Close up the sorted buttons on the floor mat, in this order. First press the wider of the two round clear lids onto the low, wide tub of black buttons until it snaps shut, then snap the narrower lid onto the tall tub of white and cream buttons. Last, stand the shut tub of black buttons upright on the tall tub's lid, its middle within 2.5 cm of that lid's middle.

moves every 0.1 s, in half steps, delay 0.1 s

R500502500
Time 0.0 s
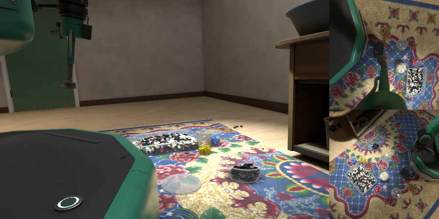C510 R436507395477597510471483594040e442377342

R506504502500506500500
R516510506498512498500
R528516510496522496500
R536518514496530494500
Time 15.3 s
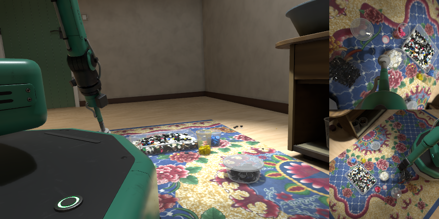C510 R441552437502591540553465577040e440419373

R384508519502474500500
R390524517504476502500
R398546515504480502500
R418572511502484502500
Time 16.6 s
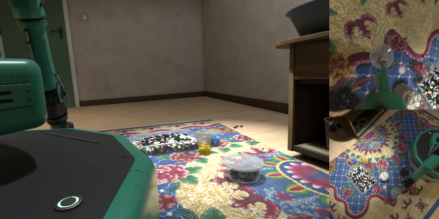C510 R406574443490591541531464588040e419440383

R500504502500500500460
R500514504496500498500
R500528506490500498500
R500546510482500496500
R500556512478500496500
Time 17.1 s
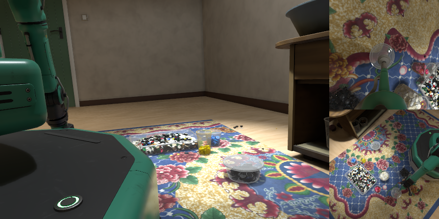C510 R406577444491592538531466589000e419443385

R498548508482500498500
R498532506488500498500
R500524504
R498520506
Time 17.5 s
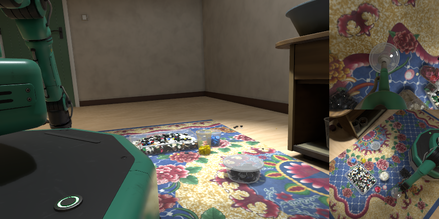C510 R406587446494597525530478593000e419453388

R500518504
R500512504
R500510500
hold
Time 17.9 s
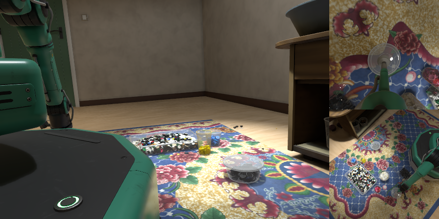C510 R405589447494597524530478593000e418457389

hold
R500494500
R500474500
R500442502
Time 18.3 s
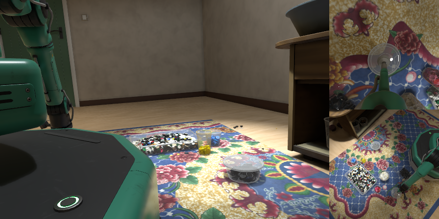C510 R405589447495597524530479593000e418456389

R500416502
R500400500
R502394500
R510392500498502500500
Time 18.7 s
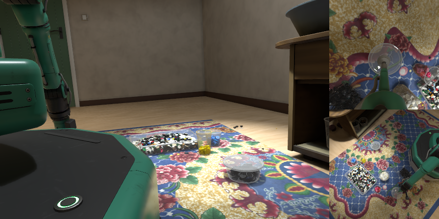C510 R405573447494596526530477592000e419442385

R526398500496506500500
R556422500494512500500
R584448503490518500500
R604474505490520498500
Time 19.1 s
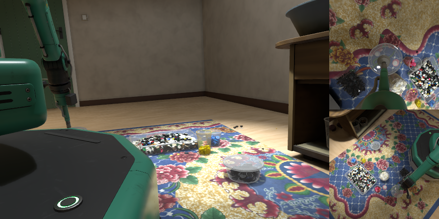C510 R411552447495597524535479591000e424427378

R610490507490522498500
R612502505490524498500
R612504505490524500500
R612508505490524500500
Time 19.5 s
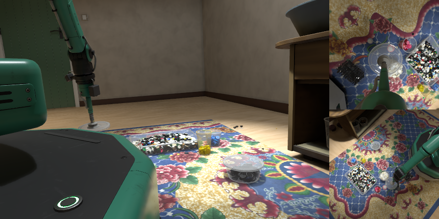C510 R434548448499599517549485586000e435426379

R608512505490522500500
R586518503490518500500
R558522503490512500500
R528516502494506500500
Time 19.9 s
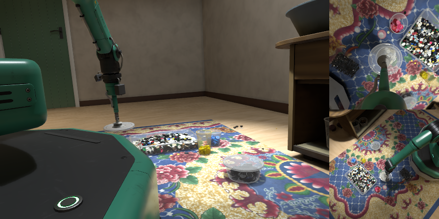C510 R457551449500600508563493577000e447434382

R510508500
hold
R500502500
R500504500
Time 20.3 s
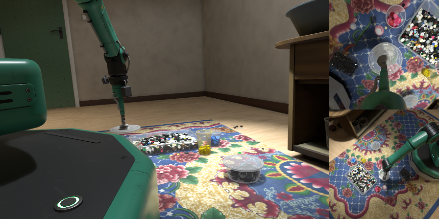C510 R460552449501600507564495576000e448435383

R500522502
R502542502
R502552502
R502548502
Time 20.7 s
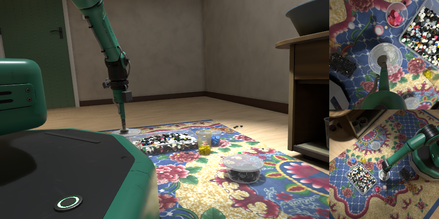C510 R460558449501600506564495577000e448438384

R500538500
R500526500
R500520500
R500520498
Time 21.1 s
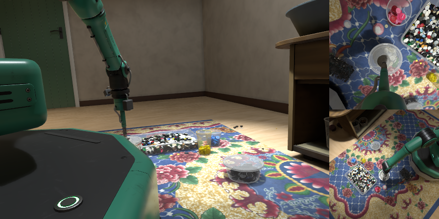C510 R460564450501600506564495577000e449444386

R500520496
R500524496
hold
hold
